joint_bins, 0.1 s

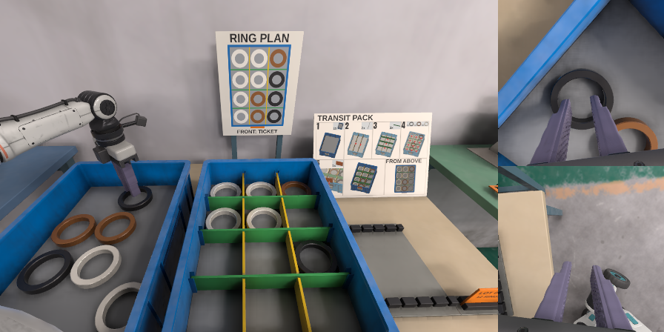R joints 105 84 -90 111 -83 103 -79, 370 -430 954, 0 0 -100, -96 -29 0, 28. L joints 69 78 -68 74 86 -90 -15, 429 585 845, 0 0 -100, -17 -99 0, 28. Torso joints 305. Base. Camera 148 41 1290, 72 38 -58, 47 -89 0

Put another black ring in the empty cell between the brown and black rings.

128 128 128 128 128 128 128 56 125 127 127 127 128 131 128 55 128 128 128 128
